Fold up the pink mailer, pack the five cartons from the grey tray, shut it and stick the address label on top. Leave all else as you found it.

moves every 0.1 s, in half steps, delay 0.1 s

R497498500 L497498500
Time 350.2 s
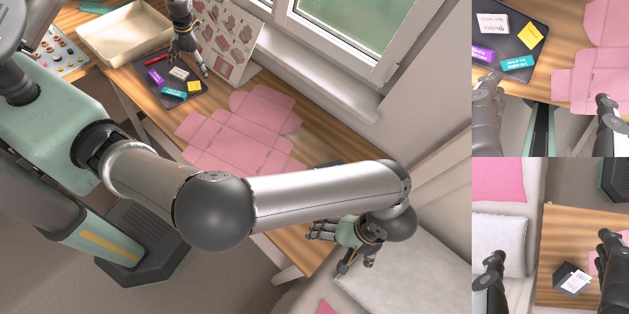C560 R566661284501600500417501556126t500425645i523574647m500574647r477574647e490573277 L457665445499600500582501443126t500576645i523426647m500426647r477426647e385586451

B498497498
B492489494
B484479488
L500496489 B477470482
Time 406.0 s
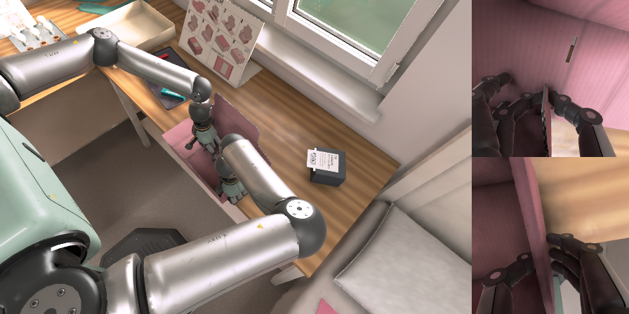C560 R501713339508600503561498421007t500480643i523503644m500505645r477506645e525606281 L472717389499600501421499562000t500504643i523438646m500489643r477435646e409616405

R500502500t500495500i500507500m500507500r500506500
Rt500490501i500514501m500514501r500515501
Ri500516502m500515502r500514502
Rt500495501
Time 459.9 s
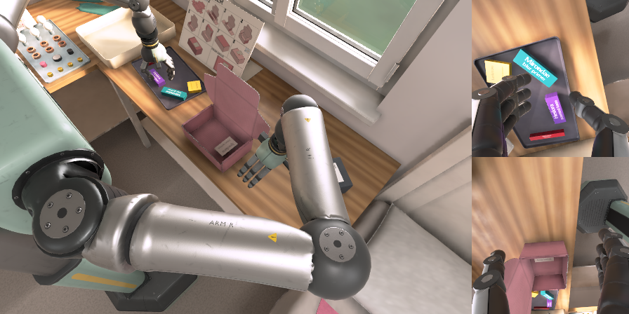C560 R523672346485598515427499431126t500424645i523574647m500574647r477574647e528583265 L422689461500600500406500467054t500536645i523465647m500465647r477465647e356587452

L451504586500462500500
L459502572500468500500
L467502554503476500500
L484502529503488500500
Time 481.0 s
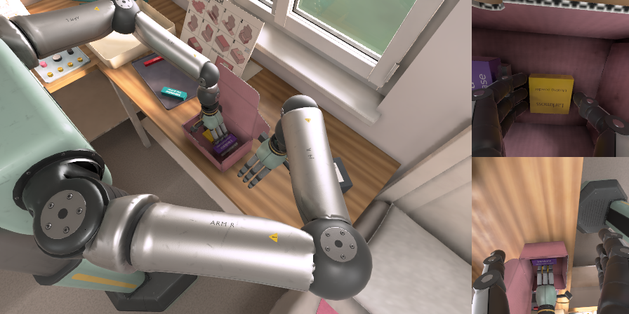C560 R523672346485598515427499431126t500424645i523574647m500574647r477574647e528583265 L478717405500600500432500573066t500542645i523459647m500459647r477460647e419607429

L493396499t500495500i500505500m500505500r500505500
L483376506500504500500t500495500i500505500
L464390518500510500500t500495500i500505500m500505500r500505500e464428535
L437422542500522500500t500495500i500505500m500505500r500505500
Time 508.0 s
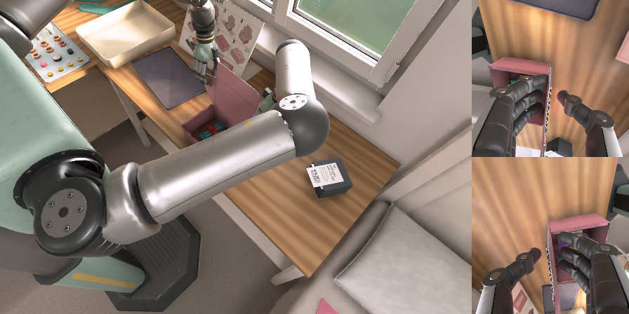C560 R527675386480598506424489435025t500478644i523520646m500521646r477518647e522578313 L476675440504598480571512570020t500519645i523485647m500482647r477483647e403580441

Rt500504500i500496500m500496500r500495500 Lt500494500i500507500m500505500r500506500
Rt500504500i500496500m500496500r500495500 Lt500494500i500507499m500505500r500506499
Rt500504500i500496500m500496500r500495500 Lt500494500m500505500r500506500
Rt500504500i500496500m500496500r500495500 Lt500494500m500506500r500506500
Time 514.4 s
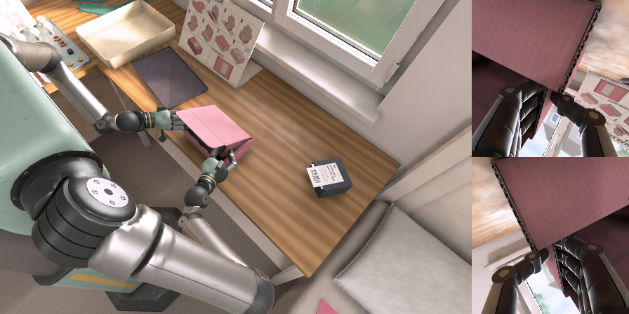C560 R496697372539526588418466546000t500490644i523505645m500506646r477506647e507646256 L460697410591526532460534585000t500508644i523495647m500492646r477490648e342647430

Rt500505499i500497499m500497499r500492497 Lt500494497i500504498m500504498r500509496
Rt500501500i500499500m500499500r500499500 Lt500501500i500501500m500501500r500501500
Rt500499500i500501500m500501500r500501500 Li500499500m500499500r500499500
hold
Rt500499499i500501499m500501499r500501499 Lt500501500i500498500m500499500r500500499
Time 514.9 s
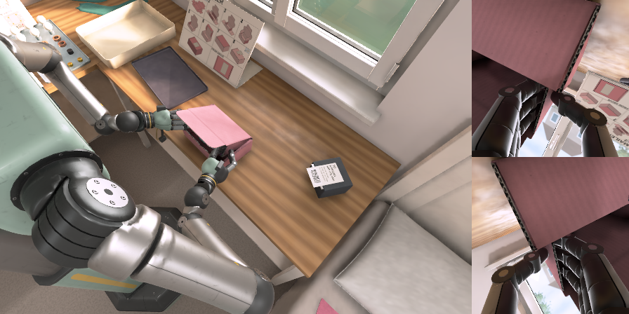C560 R496697372539526588418466547001t500488644i523506646m500507646r477508648e507646256 L459697411591526532460534585002t500509644i523494647m500490647r477488649e342647430

Ri500502499m500501499 Lm500499500r500500499
Rt500495500i500506500m500505500r500505499 Lt500505500i500495500m500495500r500496499
Rt500489501i500511502m500510501r500511500 Lt500510500i500490500m500492500r500493499
Rt500486501i500512502m500511501r500511500 Lt500515500i500487500m500489500r500491499
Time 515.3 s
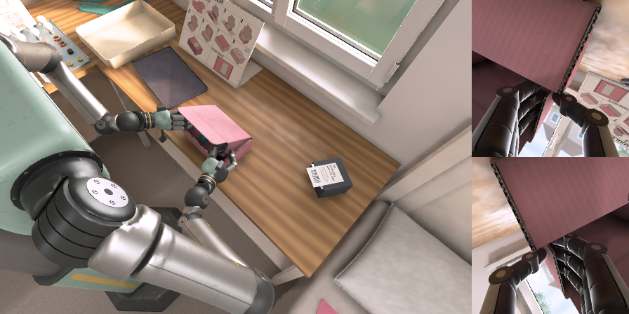C560 R496697372539526588418466546007t500485644i523510645m500510646r477511647e507646256 L460697410591526532461534585008t500513645i523491647m500488647r477486648e342648430

Rt500487501 Lt500514500i500490500m500493500r500494500
Rt500494500i500505500 Lt500506500r500497500
Rt500501500m500502500 Lt500499500
Rt500505500 Lt500497500r500500499
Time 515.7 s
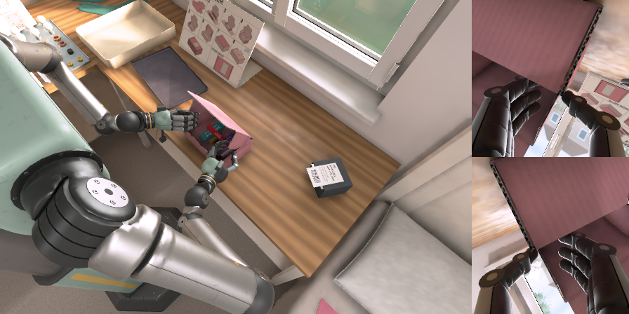C560 R496697372539526588418466546029t500473645i523520647m500519646r477520647e507646256 L460697410591526532461534585028t500525645i523480647m500480647r477479647e342648430

hold
hold
hold
hold
R481474462490490499500t500496500i500504500m500504500r500504500 L460476487506514514500
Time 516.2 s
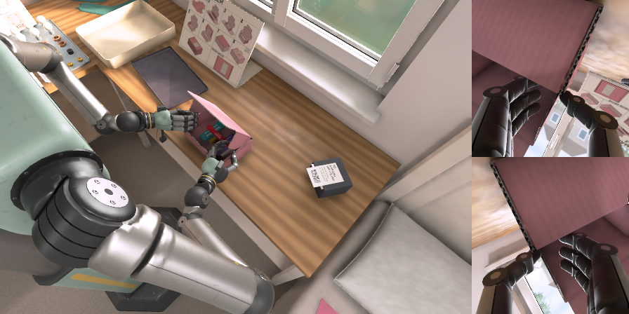C560 R496697372539526588418466546025t500478645i523520646m500520646r477521647e507646256 L460697410591526532461534585026t500522645i523479647m500479647r477479646e342648430

R469450426482478496500t500493500i500507500m500508500r500507500 L425454480512530528500
R491442414489470500500t500490500i500510500m500510500r500510500e535372409 L419448506511542529500
R524452423499468510500t500490500i500510500m500510500r500509500 L434460537503548525500
R534470441504460507500 L450464555503550528500
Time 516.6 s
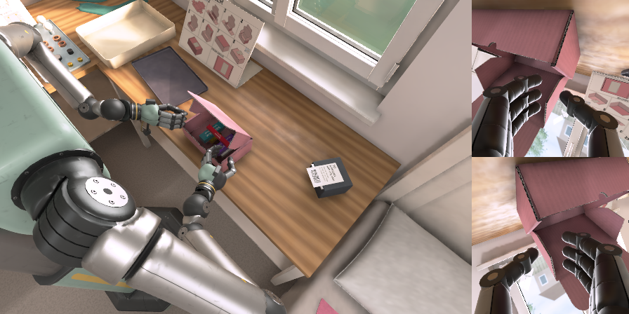C560 R492690363530532590413471540033t500474645i523525646m500525647r477525647e512631243 L450692408591536520470525592025t500522645i523479647m500479647r477479646e329630437

R523490458508448497500 L464462552508550532500
R512504470511442491500i500501500 L481454543515550534500
R507512476512438487500 L495450537521550536500
R504514479512436484500 L506446534525550538500
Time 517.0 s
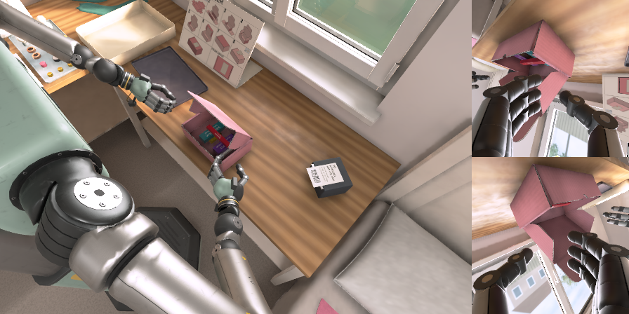C560 R496686351495528596405470504050t500466645i523533646m500533647r477532647e512611231 L440683418581557488504515599025t500522645i523479647m500479647r477479646e316605439

R502516483511438483500 L512442528525550538500
R503516486512438481500 L515436522526550536500
R501516487514438480500 L516426512528550538500e610458544
R501514487512438481500e537506569 L518416501528550538500
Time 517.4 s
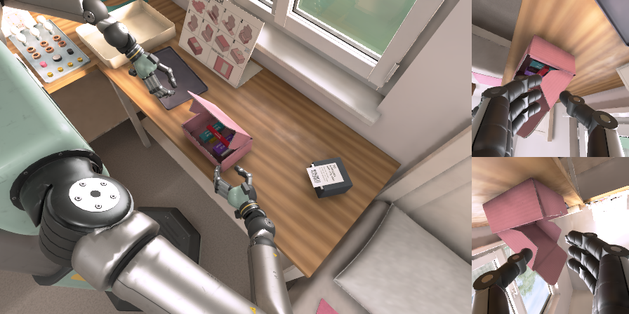C560 R496689347461524589408481464050t500465645i523533646m500533647r477533647e515611235 L441673423560576476533503594025t500522645i523479647m500479647r477479646e328599446

R498514487512438481500 L520408494528550538500
R500508492511450486500 L538418481525544535500e659408514
L569440469522532532500e679392492
L594466463518520528500e686392465
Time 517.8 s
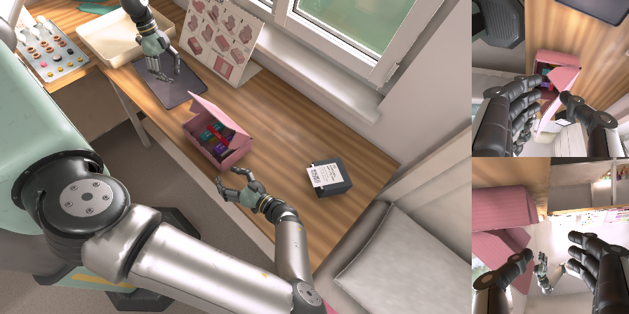C560 R496692344427524564434499425050t500465645i523533646m500533647r477533647e522611249 L446655423525594478568500574025t500522645i523479647m500479647r477479646e356584452

L608486457513510524500e680398440
L614500457509502520500e668424423
L614504459509500517500e659452409
L610504461507502515500e648472398
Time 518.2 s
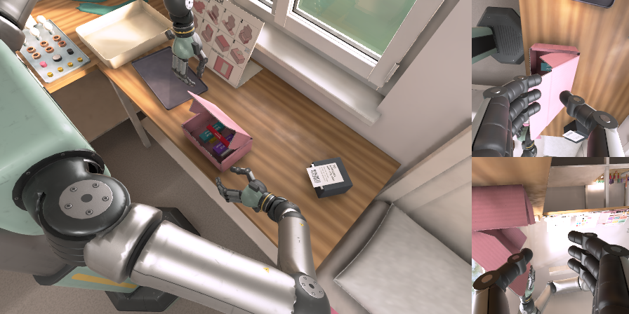C560 R496692344425524562436500423050t500465645i523533646m500533647r477533647e522611250 L465651416506599485574505567025t500522645i523479647m500479647r477479646e394564441

L601504464507502513500e631492393
R497498500 L587504467506502511500
L567502473506500508500
L544500484504500504500
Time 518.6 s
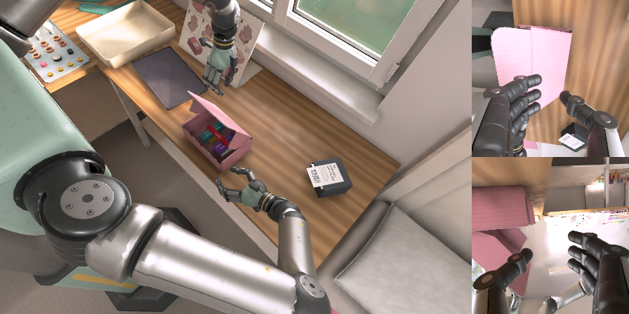C560 R496692344425524562436500423050t500465645i523533646m500533647r477533647e522611250 L489652409494599490573511567025t500522645i523479647m500479647r477479646e422561419

hold
hold
L494498503
L497498500500500500500
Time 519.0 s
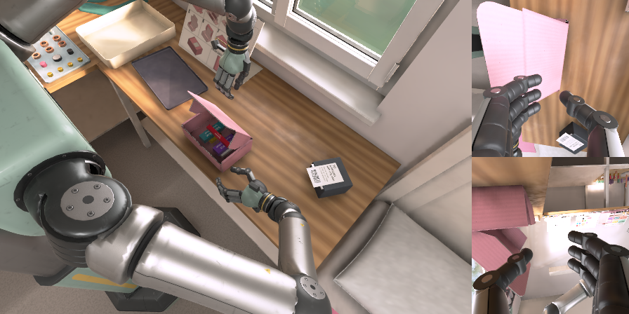C560 R496692344425524562436500423050t500465645i523533646m500533647r477533647e522611250 L497652406491599492573512567025t500522645i523479647m500479647r477479646e429563411

hold
R500500497500498500500
hold
hold
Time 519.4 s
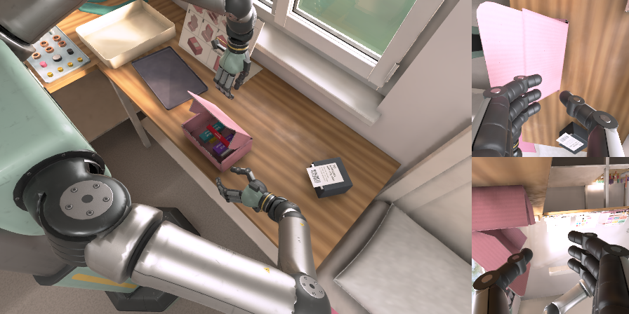C560 R496693344425524562437500423050t500465645i523533646m500533647r477533647e522611251 L497652406491599492573512567025t500522645i523479647m500479647r477479646e430563410

hold
R494496500
R496496502 L494498500
R496496502
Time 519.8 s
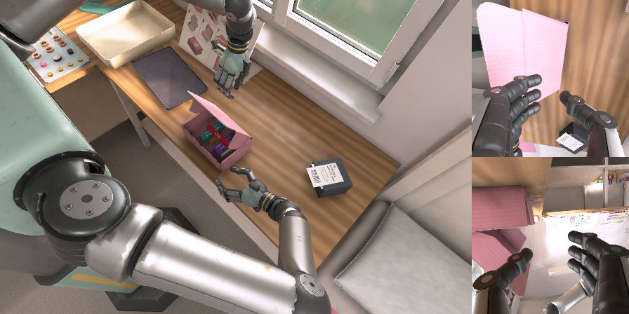C560 R496692344425524561437500422050t500465645i523533646m500533647r477533647e522611251 L497652406491599492573512567025t500522645i523479647m500479647r477479646e429563411

hold
hold
hold
R476512525t500497500i500504500m500503500r500504500 L480514486t500504500i500496500m500496500r500497500
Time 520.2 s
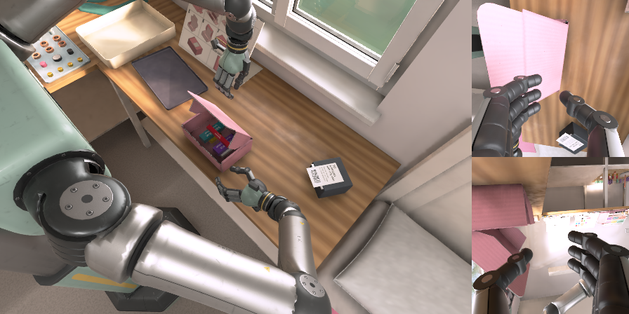C560 R495692344425524561437499422050t500465645i523533646m500533647r477533647e522611251 L497652406491599492573512567025t500522645i523479647m500479647r477479646e429563411

R454524548t500493500i500507500m500507500r500507500 L464528474t500507500i500493500m500493500r500493500
R447524555t500490500i500510500m500510500r500510500 L461530471t500509500i500491500m500491500r500491500
R453520549t500488500i500511500m500511500r500511500 L468522478
R461518540t500488500i500512500m500511500r500512500 L481512485
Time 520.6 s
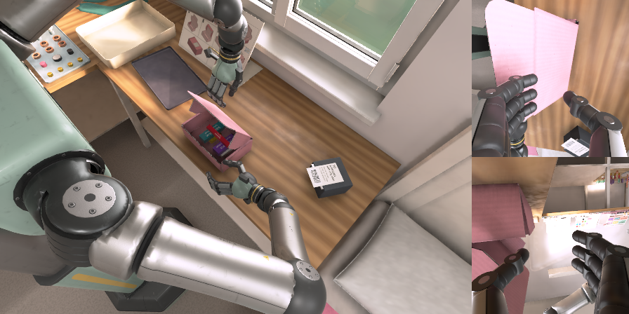C560 R487697354424524561437499422064t500459645i523541647m500541647r477540647e523616256 L491658401491599492573512567039t500529645i523472647m500472647r477472646e426564416

R471512530t500487500i500512500m500512500r500512500
R482506516t500487500i500512500m500512500r500512500
Rt500487500i500511500m500512500r500512500
Rt500488500i500510500m500510500r500510500
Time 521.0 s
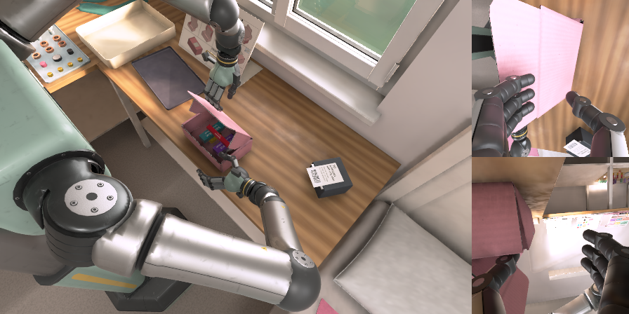C560 R482699359425524561437499422093t500444645i523555647m500555647r477555647e523620261 L490659400491599492573512567044t500531645i523470647m500470647r477470646e425565417

R497498500
Rt500496500
R497500500
R497506500
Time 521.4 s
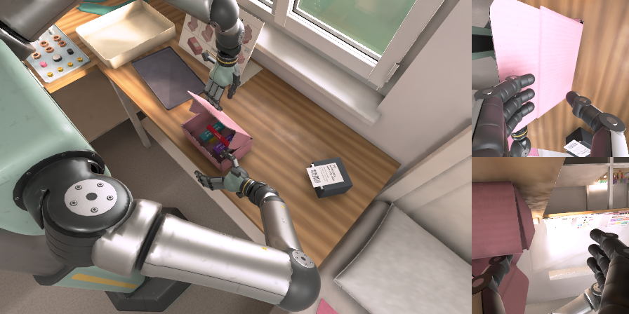C560 R482699359425524561437499422109t500436645i523563647m500563647r477562647e523620261 L490659400491599492573512567044t500532645i523470647m500470647r477470646e425565417

R497510500
R497510500
R497510500
R499512499
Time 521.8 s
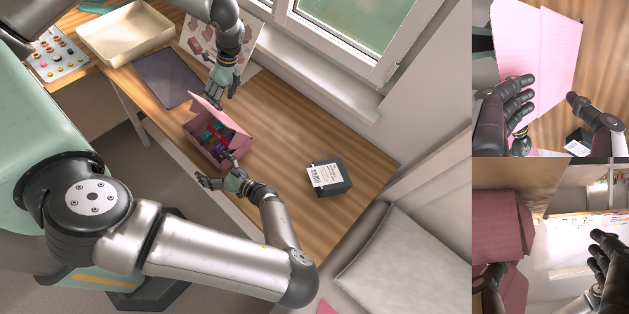C560 R482701359425524561437500422110t500435645i523563647m500563647r477563647e523621262 L490659400491599492573512567044t500532645i523470647m500470647r477470646e425565417

R497512497
hold
hold
hold
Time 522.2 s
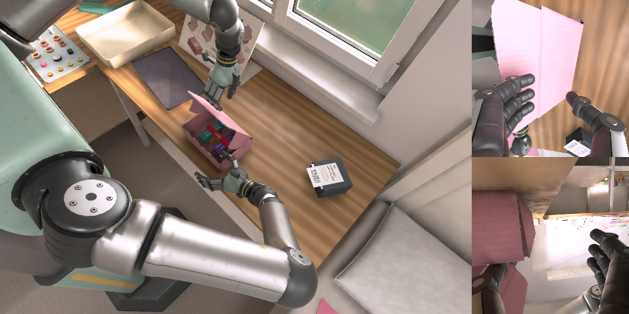C560 R482702359425524562437503422110t500435645i523563647m500563647r477563647e523622262 L490659400491599492573512567044t500532645i523470647m500470647r477470646e425565417

Rt500501499r500500499
R499510499 L493502496
L483510489
R498512496r500501500 L476518482
Rt500499500 L473522479501500499500
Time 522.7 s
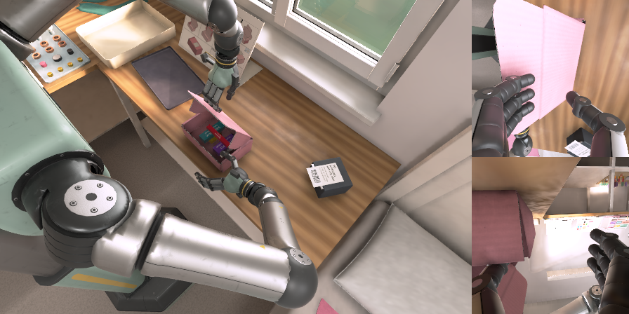C560 R482702359425524562437503422108t500437645i523563647m500563647r477562647e523622263 L488660399491599492573512567044t500532645i523470647m500470647r477470646e425565418

L474524478
R500510497493502504500t500499500 L474524478501500496500
L476524479
L476526479501500499500
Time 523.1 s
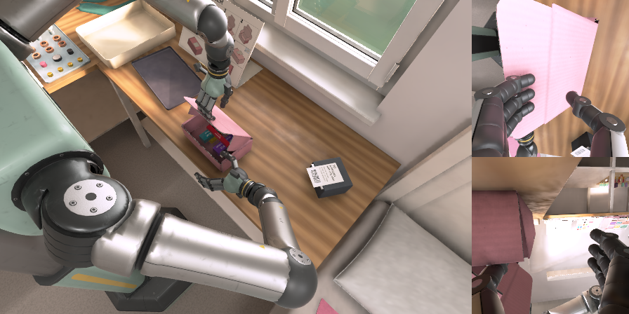C560 R482702359425524562437503422109t500436644i523563647m500563647r477563647e523622262 L484664395492599493573511567044t500532645i523470647m500470647r477470646e422568422

Rt500498501 L477528481
L481530485
L484534488501500499500i500499500
R499512499t500499500 L490540493
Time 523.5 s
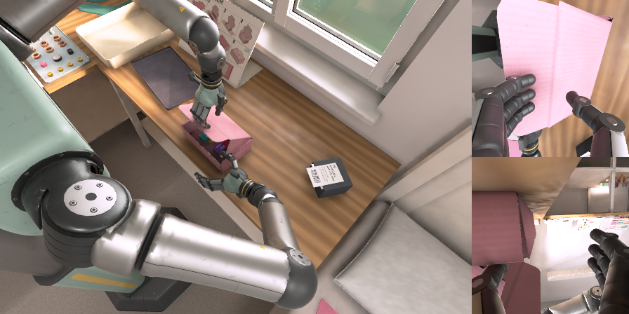C560 R482702359426524562437503423109t500436645i523563647m500563647r477563647e523622262 L479670391493600494573509567043t500532645i523471646m500471646r477470646e422571424

L497544500506500494500r500499501e506516500
L504544507512500484500i500497500
L510540513515500481500m500498500
L516536518510500487500i500498501m500498501
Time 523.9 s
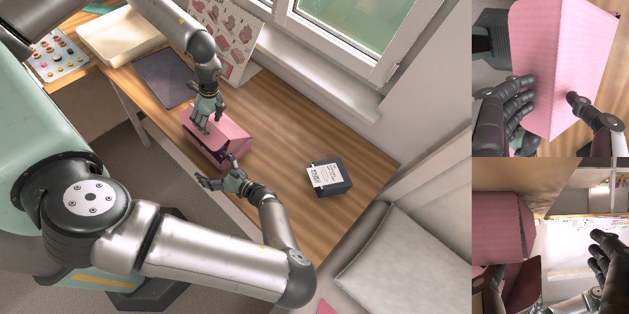C560 R482702359426524562436504423110t500435645i523563647m500563647r477563647e522622262 L478677390496600497573505568043t500532645i523471646m500471646r477470647e423574424

L517528519506500494500
L510516515i500501501r500501500
R498510496t500501500 Li500500501r500501500
Lt500497499i500502499m500503499r500503499
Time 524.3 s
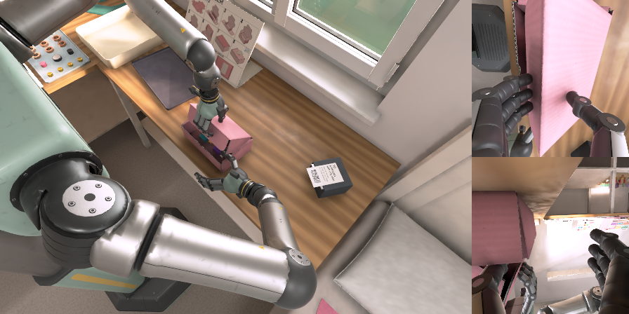C560 R482702359426524562436504423111t500434645i523563647m500563647r477563647e522622262 L481683392503600503574496567047t500532645i523467647m500467647r477468647e424577424

Lt500494499i500504499m500504499r500504499
R503506494493500507500
R510492490489498509500
R522480480487496510500t500501500 Lr500504500
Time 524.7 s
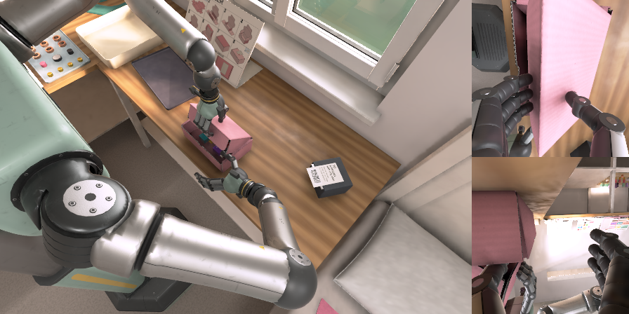C560 R482702359425524562437503423110t500435645i523563647m500563647r477563647e523622262 L482684393503600503574495568045t500530644i523467647m500468647r477469646e424577424

R535476464t500501499
R541474454t500500499
R546470447 Lt500497500m500504500
R553464442t500499500 L496506502503500497500
